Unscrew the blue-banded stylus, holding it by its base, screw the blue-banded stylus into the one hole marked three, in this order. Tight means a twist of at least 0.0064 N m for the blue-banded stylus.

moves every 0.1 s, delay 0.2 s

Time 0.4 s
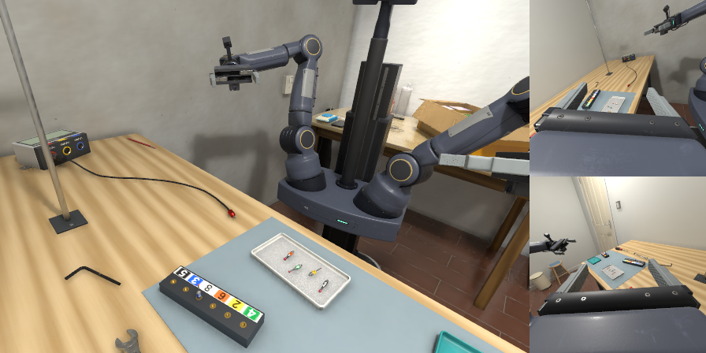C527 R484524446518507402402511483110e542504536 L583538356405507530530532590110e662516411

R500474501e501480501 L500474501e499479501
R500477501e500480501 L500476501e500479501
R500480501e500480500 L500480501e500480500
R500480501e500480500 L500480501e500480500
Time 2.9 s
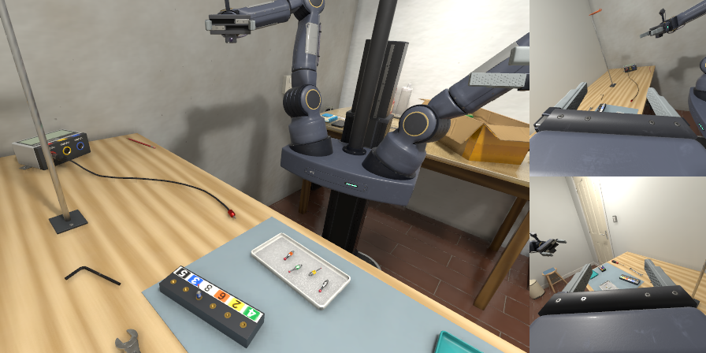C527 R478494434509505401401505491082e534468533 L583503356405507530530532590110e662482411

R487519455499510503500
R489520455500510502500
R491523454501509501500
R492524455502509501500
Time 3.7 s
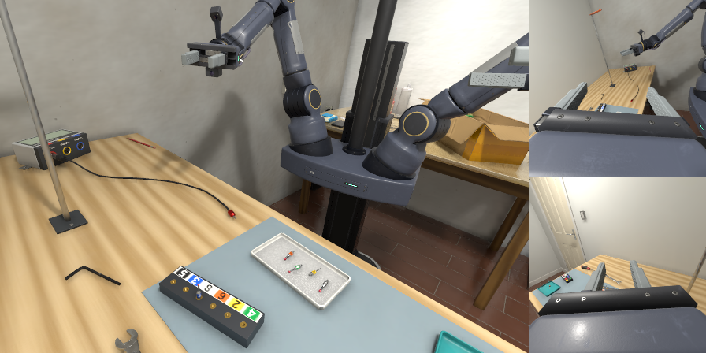C527 R468512396484507402401499516045e509469513 L583503356405507530530532590110e662482412

R502532459508507498500
R503533460509507497500
R505534461509506497500e515505445
R507537461511505496500e530505439
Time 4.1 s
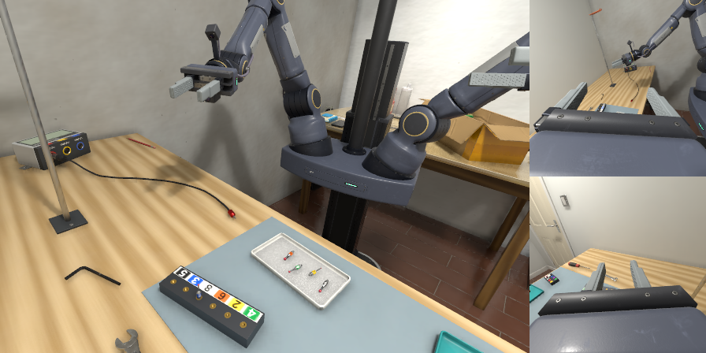C527 R467526376474517405404499526045e501472494 L583503356405507530530532590110e662481412

R510535463512504496500e536508442
R511536465512503496500e533513447
R512538467514503496500e526518452
R513539469515502496500e516522460
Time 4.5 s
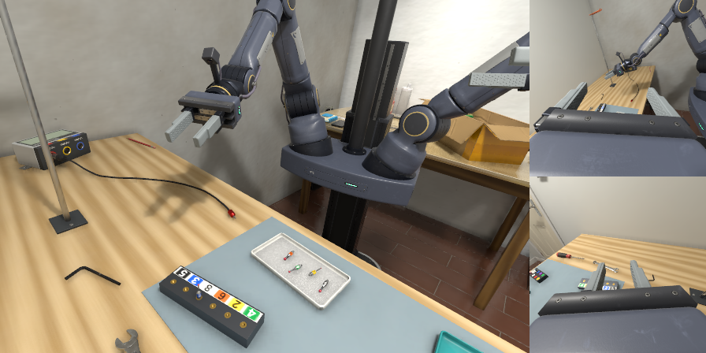C527 R469542359469533411406501533045e509475470 L583503356405507530530532590110e662481412

R516539471515501495500
R518541473516500494500e489529471
R519540476517499494500e477533475
R518538479517498495500e472538477
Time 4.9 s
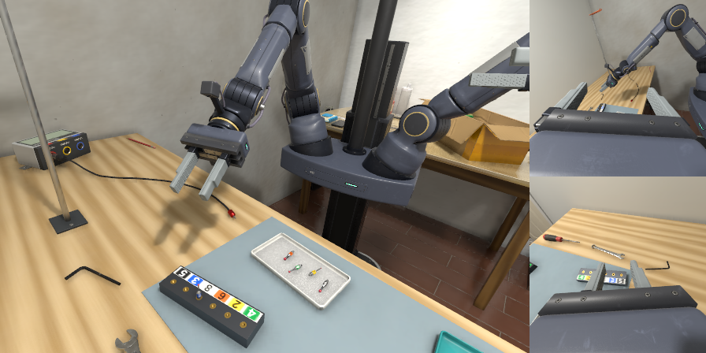C527 R475559344470554421406500535045e516484452 L583504356405507530530532590110e662481412

R515530485514498496500e477535481
R510519492509499497500e485527487
R506509497504499498500
hold
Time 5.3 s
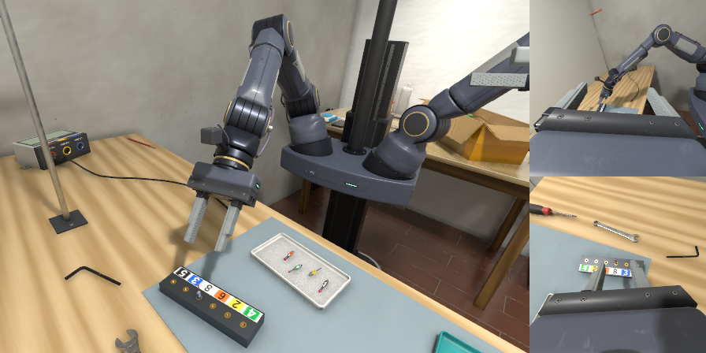C527 R482576334477574436406500533045e506499442 L583503356405507530530532590110e662481412

hold
R500499501500500500500
R500499501
hold
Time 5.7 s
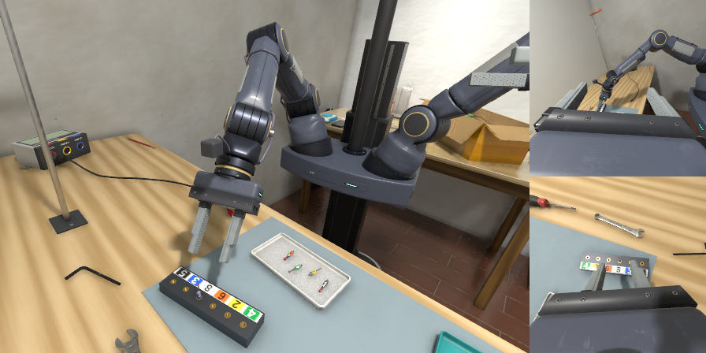C527 R484578333479577439406500533045e504503441 L583503356405507530530532590110e662481412

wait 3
R500498502
hold
hold
R499499501
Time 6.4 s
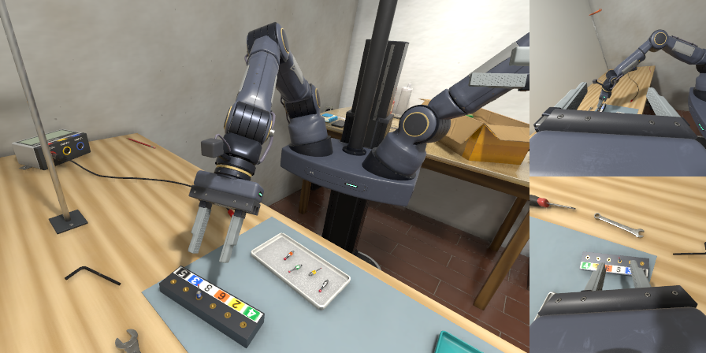C527 R484578333479577439406500533045e504503441 L583503356405507530530532590110e662481412

hold
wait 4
R498503498500509500479
R496506494500517500500
R496507490500520500500
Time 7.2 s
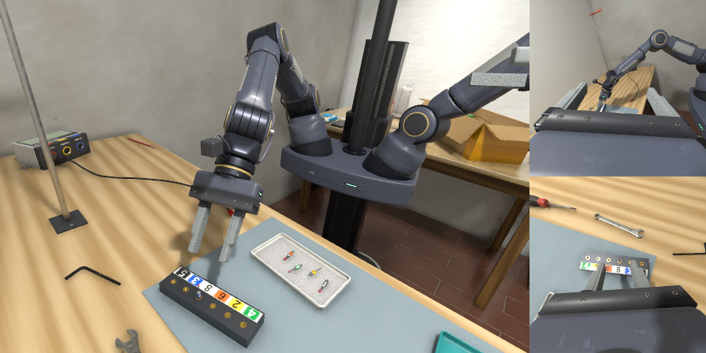C527 R484578333479577439406500533045e504503441 L583503356405507530530532590110e662481412

R493507489500520501500
R494510490500521501500
R496512492499521500500
R498514496499520500500
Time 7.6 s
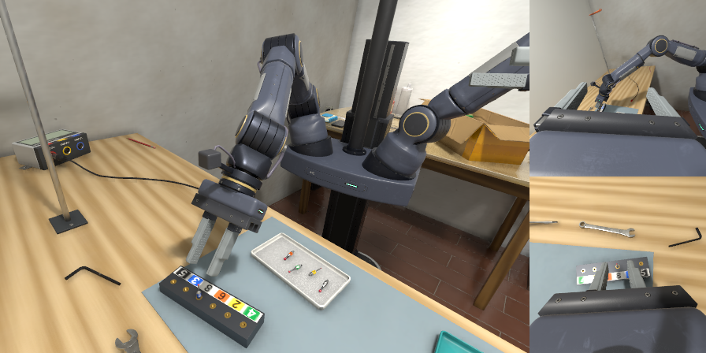C527 R481582329463577448418500558027e514509432 L583503356405507530530532590110e662481412

R499515500500519501500
R500512501500516501500
R500510501500512500500
R499506502500506500500
